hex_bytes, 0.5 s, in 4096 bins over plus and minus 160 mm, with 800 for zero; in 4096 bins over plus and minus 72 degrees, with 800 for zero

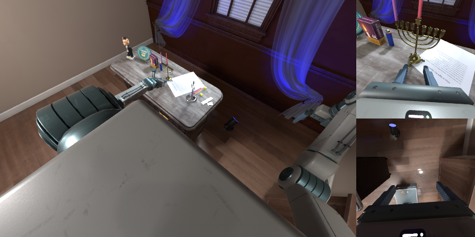R 633 527 259, 0 100 0, 73 0 -68, 110. L -120 685 770, 37 51 77, 90 0 -43, 41. Camera 1612, 0 86 51, 100 0 0

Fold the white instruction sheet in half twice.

8037FF8038008008000008F77E8AA27FD82C7FFA1A
